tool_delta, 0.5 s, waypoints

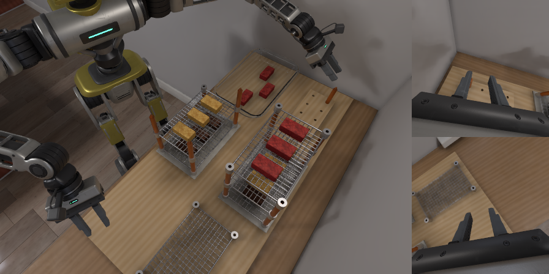R -281 640 140, 25 86 -44, -87 0 -49, 36. L 446 634 654, 66 61 -43, -55 0 -84, 36. Base. Camera 828, -1 85 53, 100 1 0

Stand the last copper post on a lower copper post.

R499500501500500500500 L471478551496505502500 B500500500
